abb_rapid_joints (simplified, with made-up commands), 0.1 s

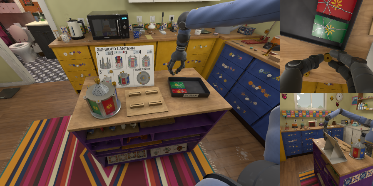R joints 122 44 -131 91 -72 21 42, 828 -435 79, 0 0 -100, 0 100 0, 11, tips 0 -17 175, 15 18 177, -15 16 177. Torso joints 574. Camera 138 -23 555, 72 -13 -68, -18 -98 0
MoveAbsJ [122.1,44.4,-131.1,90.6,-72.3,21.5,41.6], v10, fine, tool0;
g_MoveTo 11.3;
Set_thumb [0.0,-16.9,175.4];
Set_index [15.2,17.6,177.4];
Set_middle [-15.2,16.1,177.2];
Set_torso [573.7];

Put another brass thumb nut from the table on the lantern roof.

MoveAbsJ [125.8,42.9,-132.1,97.0,-70.5,23.1,23.3], v400, fine, tool0;
g_MoveTo 0.0;
Set_thumb [0.0,-7.0,172.4];
Set_index [15.2,8.0,174.2];
Set_middle [-15.2,8.6,174.0];
Set_torso [572.3];
